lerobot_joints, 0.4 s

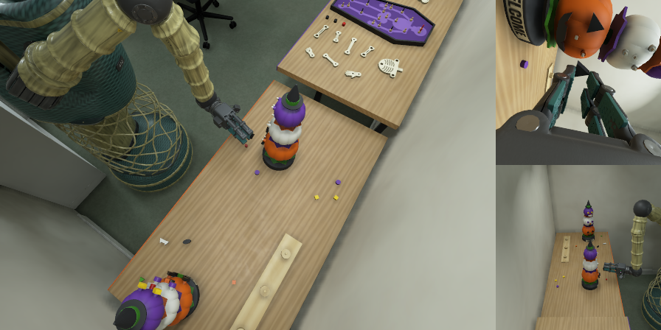R joints 126 -7 17 124 53 96 80, 723 -196 132, 78 -62 -1, 3 2 100, 21. Torso joints 503. Base. Camera 809 -649 947, -7 38 -92, 99 15 -1
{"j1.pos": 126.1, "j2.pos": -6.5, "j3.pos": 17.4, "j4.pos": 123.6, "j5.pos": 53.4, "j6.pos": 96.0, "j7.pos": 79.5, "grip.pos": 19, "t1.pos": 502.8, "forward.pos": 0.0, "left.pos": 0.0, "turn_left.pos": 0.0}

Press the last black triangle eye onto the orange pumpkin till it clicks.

{"j1.pos": 125.4, "j2.pos": -5.6, "j3.pos": 16.4, "j4.pos": 120.5, "j5.pos": 51.5, "j6.pos": 94.6, "j7.pos": 79.6, "grip.pos": 12, "t1.pos": 502.8, "forward.pos": 0.0, "left.pos": 0.0, "turn_left.pos": 0.0}
